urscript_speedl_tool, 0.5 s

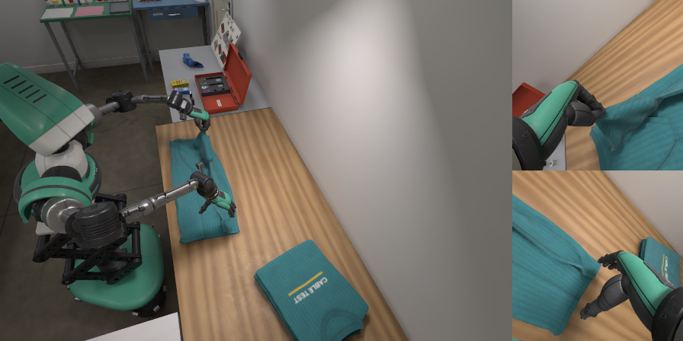R -126 959 642, -31 95 -9, 90 32 29, 96, tips 15 -12 123, 21 106 124, 4 106 125, -13 107 122, -28 104 102. L -227 930 1099, 1 100 2, -95 2 -30, 0, tips 13 -44 124, 21 -47 125, 5 -49 127, -13 -47 122, -28 -49 109. Base. Camera 1100, 3 74 67, 100 -4 0

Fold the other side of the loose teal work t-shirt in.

speedl(in_tool([0.000, 0.000, 0.000, 0.00, 0.00, 0.00]), a=5) # right
rq_move(0) # right
set_thumb([0.000, 0.000, 0.000]) # right
set_index([0.000, 0.000, 0.000]) # right
set_middle([0.000, 0.000, 0.000]) # right
set_ring([0.000, 0.000, 0.000]) # right
set_little([0.000, 0.000, 0.000]) # right
speedl(in_tool([-0.002, -0.103, -0.025, 0.26, 0.00, 0.00]), a=5) # left
rq_move(255) # left
set_thumb([0.000, 0.000, 0.000]) # left
set_index([0.000, 0.000, 0.000]) # left
set_middle([0.000, 0.000, 0.000]) # left
set_ring([0.000, 0.000, 0.000]) # left
set_little([0.000, 0.000, 0.000]) # left
set_base([0.000, 0.000, 0.000])
